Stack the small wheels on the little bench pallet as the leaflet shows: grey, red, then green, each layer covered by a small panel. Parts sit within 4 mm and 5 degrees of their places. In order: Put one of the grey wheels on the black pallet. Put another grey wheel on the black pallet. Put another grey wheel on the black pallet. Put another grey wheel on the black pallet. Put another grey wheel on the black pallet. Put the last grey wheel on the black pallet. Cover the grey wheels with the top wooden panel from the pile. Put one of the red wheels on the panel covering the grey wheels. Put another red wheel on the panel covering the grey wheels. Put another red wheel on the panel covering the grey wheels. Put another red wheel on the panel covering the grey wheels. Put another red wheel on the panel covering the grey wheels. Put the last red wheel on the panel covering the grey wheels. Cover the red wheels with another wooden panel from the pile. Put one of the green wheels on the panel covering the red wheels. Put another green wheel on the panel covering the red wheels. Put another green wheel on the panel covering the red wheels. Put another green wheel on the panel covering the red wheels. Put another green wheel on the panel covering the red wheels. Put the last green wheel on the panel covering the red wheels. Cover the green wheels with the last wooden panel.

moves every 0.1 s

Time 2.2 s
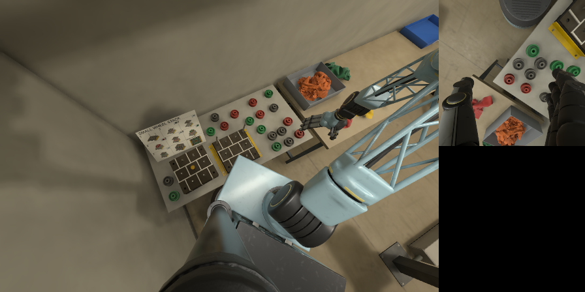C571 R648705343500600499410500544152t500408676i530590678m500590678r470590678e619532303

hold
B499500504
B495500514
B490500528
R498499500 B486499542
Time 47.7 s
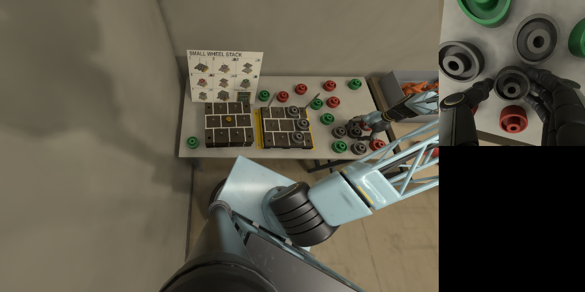C571 R709708344500600501461500592073t500451676i530535678m500547678r470537678e649554293

Rt500516498i500498499m500488499r500496499
Rt500523495i500494498m500485498r500493498
Ri500493499r500492498
R500498501t500524495i500490499m500481498r500489498
R499489501t500523495m500481497
R498478500
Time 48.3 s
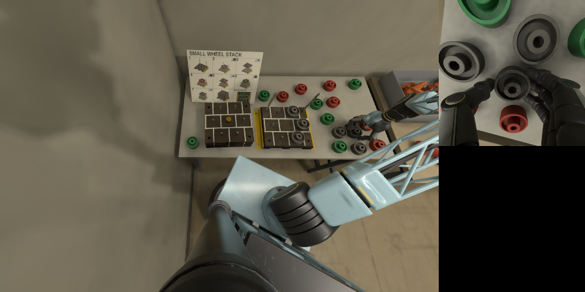C571 R708707344500600500461499592069t500454676i530535678m500547678r470536678e649554292

R491467499500495499500
R483462498500490500500
R474466497500486500500
R469474496500483500500
R464481496500481500500
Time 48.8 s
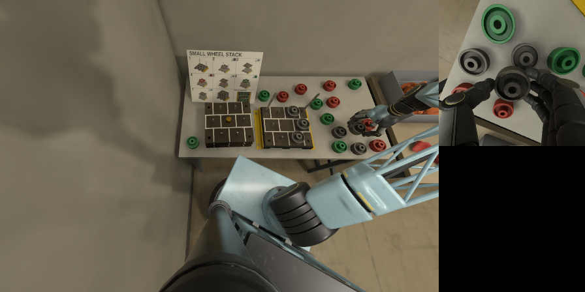C571 R698691343501600501444500583069t500454676i530535678m500547678r470536678e640539286

R461486496499482500500
R459489495499482501500
R459491495500482501500
R460492495500482501500
R460492495500482500500
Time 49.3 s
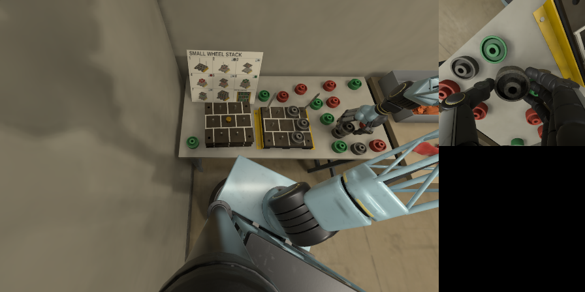C571 R676686340500600500419500558069t500454676i530535678m500547678r470536678e631529282

R459493496500482500500
R459493495500482501500
R459493495500482501500
R459493495500482501500
R459492495500482500500
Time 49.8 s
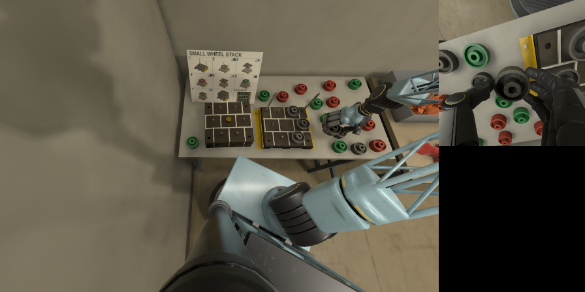C571 R654683338500600501404500527069t500454676i530535678m500547678r470536678e623521278

R460492495500482500500
R460493495500482501500
R459493495500482501500
R459493495500482501500
R459492496500482500500
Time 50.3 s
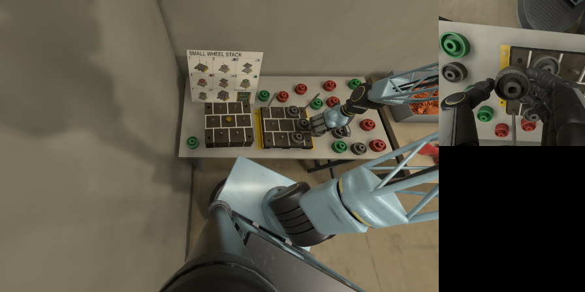C571 R632681335500600501400500493069t500454676i530535678m500547678r470536678e614515275

R460493495500482500500
R460493495500482501500
R460493495500482501500
R460493495500482501500
R458495495500481501500
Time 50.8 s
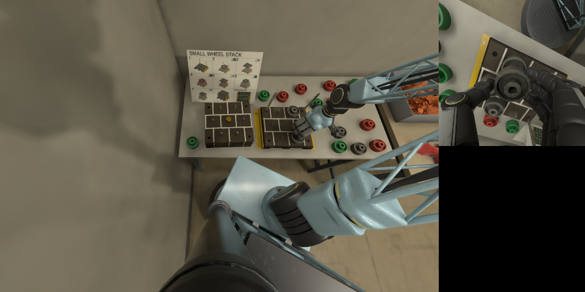C571 R610678332500600501409500459069t500454676i530535678m500547678r470536678e605510273

R459498495500482500500
R461503495500482500500
R463507496500483501500
R474512496499486501500
R486514498499490501500
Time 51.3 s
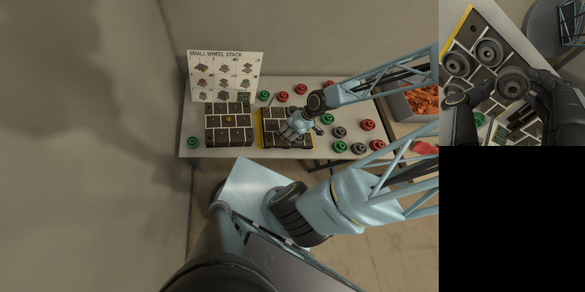C571 R591681330500600500426500432069t500454676i530535678m500547678r470536678e599509278

R494509499500494501500
hold
hold
hold
R502501502498500500500
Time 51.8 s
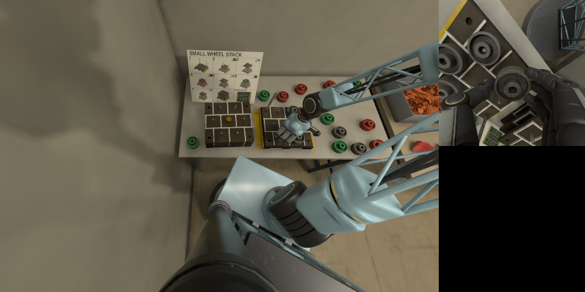C571 R589684330500600500430500429069t500454676i530535678m500547678r470536678e600511281

R504503503497500499500
R503507502
R501509500
R500512499
R500514500
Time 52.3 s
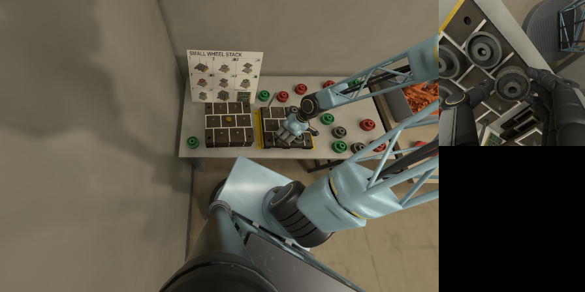C571 R591689330500600497430498429069t500454676i530535678m500547678r470536678e602514288

R500515500
R500513499
R500508499
R500504499
hold
